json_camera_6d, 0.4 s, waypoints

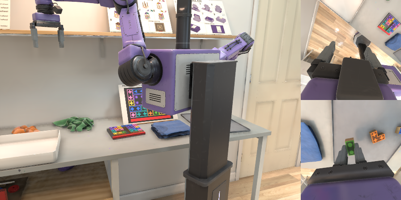R 375 71 1505, 0 97 23, 85 -13 52, 24. L -429 -235 919, 0 97 23, 72 -16 67, 94. Base. Camera 526, 0 -97 -23
{"right": {"position": [0.375, 0.071, 1.505], "rotation": [-0.533, -0.196, 0.823, 0.846, -0.125, 0.518], "gripper": 0.024}, "left": {"position": [-0.429, -0.235, 0.919], "rotation": [-0.691, -0.171, 0.703, 0.723, -0.158, 0.673], "gripper": 0.094}, "base": [0.000, 0.000, 0.000]}

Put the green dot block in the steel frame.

{"right": {"position": [0.208, 0.082, 1.462], "rotation": [-0.494, -0.204, 0.845, 0.869, -0.114, 0.481], "gripper": 0.019}, "left": {"position": [-0.429, -0.235, 0.919], "rotation": [-0.690, -0.170, 0.703, 0.723, -0.158, 0.672], "gripper": 0.094}, "base": [0.000, 0.000, 0.000]}
